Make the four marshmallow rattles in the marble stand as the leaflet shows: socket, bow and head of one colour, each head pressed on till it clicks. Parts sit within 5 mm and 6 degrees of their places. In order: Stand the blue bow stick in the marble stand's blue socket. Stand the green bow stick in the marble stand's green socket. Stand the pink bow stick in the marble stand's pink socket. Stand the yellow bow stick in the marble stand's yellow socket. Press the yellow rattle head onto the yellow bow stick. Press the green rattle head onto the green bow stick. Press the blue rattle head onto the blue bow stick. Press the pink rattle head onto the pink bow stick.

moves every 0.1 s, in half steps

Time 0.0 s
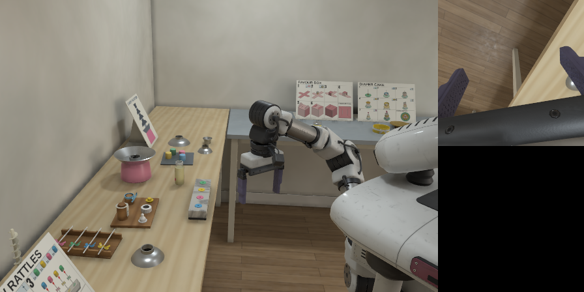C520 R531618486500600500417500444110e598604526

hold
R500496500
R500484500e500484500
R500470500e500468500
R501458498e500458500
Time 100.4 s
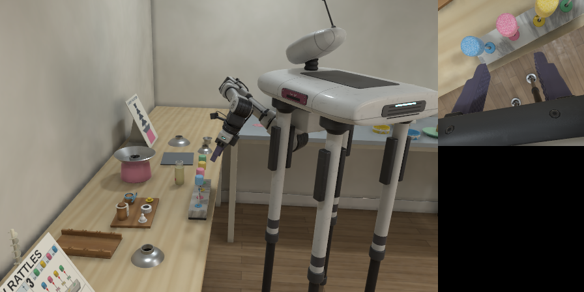C520 R498635597460591513530500595054e513584680

R504498498
hold
hold
hold
hold
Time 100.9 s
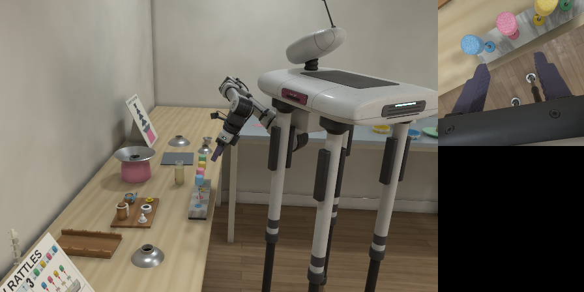C520 R498635597460591513530500595054e513584680

hold
hold
hold
hold
hold
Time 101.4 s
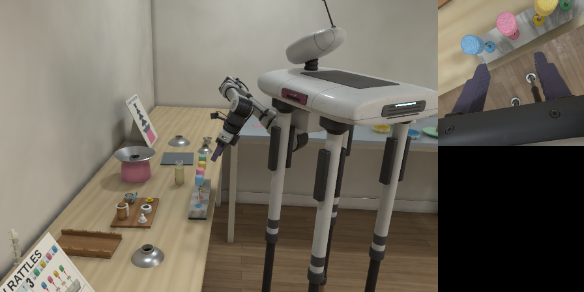C520 R498635597460591513530500595054e513584680

done
